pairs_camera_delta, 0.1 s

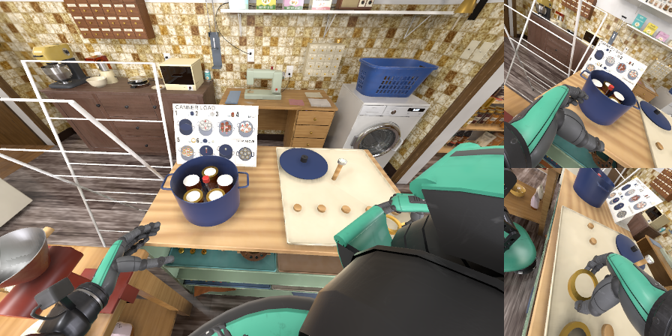R 476 187 577, -3 76 65, -88 -33 35, 61, tips 15 8 124, 24 84 125, 6 84 125, -10 40 60, -21 40 55. L -230 188 426, 68 -2 73, 62 54 -57, 91, tips 15 6 124, 21 -100 125, 4 -100 125, -13 -100 121, -28 -100 105. Base. Head -32 42. Camera 598, 1 -73 -68

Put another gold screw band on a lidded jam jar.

R: position x=-4 y=-49 z=-43 rotation rx=+0.0 ry=+0.4 rz=+0.3 grip=-14 thumb thumb_x=+3 thumb_y=+36 thumb_z=-7 index index_x=-2 index_y=-21 index_z=-3 middle middle_x=+0 middle_y=-18 middle_z=-4 ring ring_x=+0 ring_y=+1 ring_z=-3 little little_x=+0 little_y=+0 little_z=-2 | L: position x=+0 y=+0 z=+0 thumb thumb_x=+0 thumb_y=+0 thumb_z=+0 index index_x=+0 index_y=+0 index_z=+0 middle middle_x=+0 middle_y=+0 middle_z=-1 little little_x=+0 little_y=+1 little_z=+0 | base forward=+0 left=+0 turn_left=+0.0
